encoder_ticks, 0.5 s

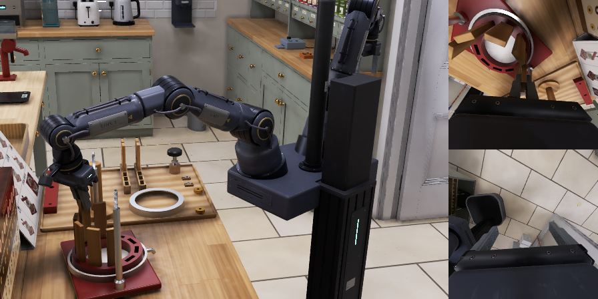R joints 51 -4 -13 90 -10 76 -63, 182 -566 1167, 0 0 -100, 0 -100 0, 110. L joints 91 46 14 32 -6 99 23, 111 752 1028, 9 -30 -95, 96 28 0, 9. Torso joints 590. Base. Camera -1118 1427 1704, 68 -64 -36, -68 -73 3
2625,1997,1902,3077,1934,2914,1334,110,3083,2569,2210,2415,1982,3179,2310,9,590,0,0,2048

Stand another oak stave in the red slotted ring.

2625,1997,1902,3076,1934,2914,1334,110,3082,2566,2210,2420,1983,3176,2312,0,590,0,0,2048
